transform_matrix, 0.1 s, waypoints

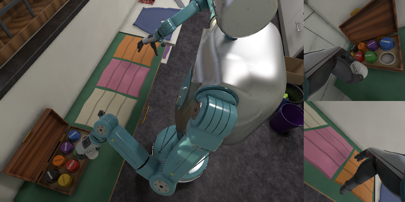R 400 -321 903, 0 0 -100, 100 0 0, 96, tips 15 -12 123, 21 106 124, 4 106 125. L 453 354 905, -1 0 -100, -70 -71 0, 41, tips 15 -17 125, 21 -74 125, 4 -73 125. Base. Camera 162 506 1696, 12 -52 -85, -96 -29 4
right matrix: 0.000 1.000 -0.001 0.400 1.000 0.000 -0.002 -0.321 -0.002 -0.001 -1.000 0.903; gripper: 0.096; thumb: 0.015 -0.012 0.123; index: 0.021 0.106 0.124; middle: 0.004 0.106 0.125
left matrix: 0.715 -0.700 -0.009 0.453 -0.700 -0.715 0.005 0.354 -0.009 0.003 -1.000 0.905; gripper: 0.041; thumb: 0.015 -0.017 0.125; index: 0.021 -0.074 0.125; middle: 0.004 -0.073 0.125
base: 0.000 0.000 0.000

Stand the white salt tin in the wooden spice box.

right matrix: 0.000 1.000 -0.001 0.400 1.000 0.000 0.000 -0.321 0.000 -0.001 -1.000 0.903
left matrix: 0.707 -0.707 0.003 0.477 -0.707 -0.707 -0.003 0.336 0.004 0.000 -1.000 0.905; gripper: 0.027; thumb: 0.016 -0.032 0.121; index: 0.021 -0.063 0.124; middle: 0.004 -0.068 0.124
